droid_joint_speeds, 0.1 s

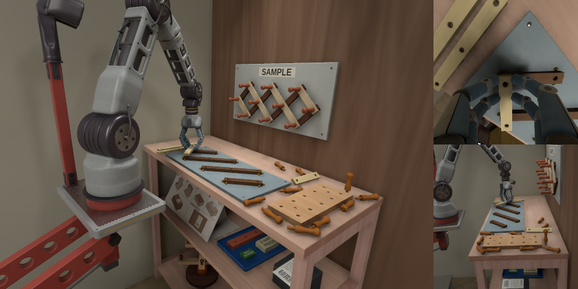R joints -19 22 121 -1 37 74, 723 148 47, 0 -1 -100, 59 -80 1, 18, tips 18 -17 146, 18 17 145, -18 17 146, -18 -17 146. Torso joints 375. Base. Camera 18 -700 371, 69 67 -28, 70 -71 2

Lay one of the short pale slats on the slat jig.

[-0.01, 0.03, 0.02, 0.00, -0.06, 0.01, 0.98, 0.000, 0.000, 0.000, 0.000, 0.000, 0.000, 0.000, 0.000, 0.000, 0.000, 0.000, 0.000, 0.000, 0.000, 0.000, 0.00]
